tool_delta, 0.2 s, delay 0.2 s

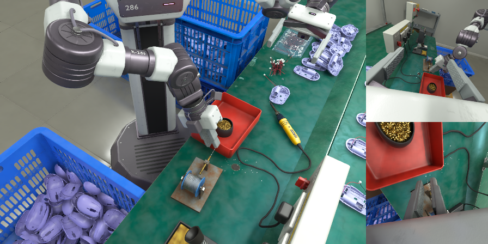R 96 688 487, 41 88 -23, 76 -47 -44, 16. L 277 428 599, -54 19 -82, -84 -2 55, 104. Camera 742, 1 77 64, 100 -1 0

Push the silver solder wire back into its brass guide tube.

R500500523500500500500 L500500500500500500500
